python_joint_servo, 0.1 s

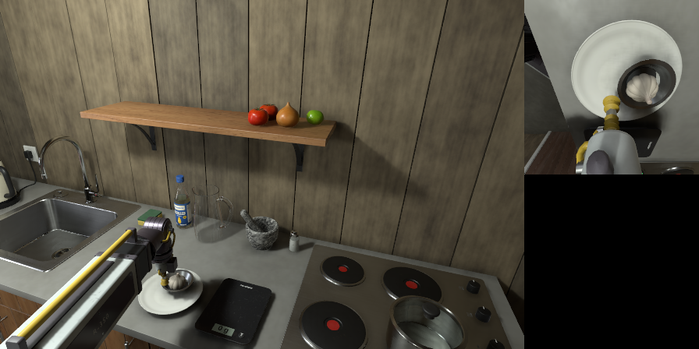R joints -57 87 49 2 0 -87 88, 342 441 63, 0 0 -100, 52 86 0, 40. Torso joints 704. Camera 265 -372 761, 41 82 -40, 90 -44 2
arm.servo_j([-0.986, 1.510, 0.049, 0.002, -0.002, -1.510, 1.528])
arm.gripper.move(0.040)
torso.move(0.704)

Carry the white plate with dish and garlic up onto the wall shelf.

arm.servo_j([-0.990, 1.469, 0.042, 0.002, -0.001, -1.469, 1.533])
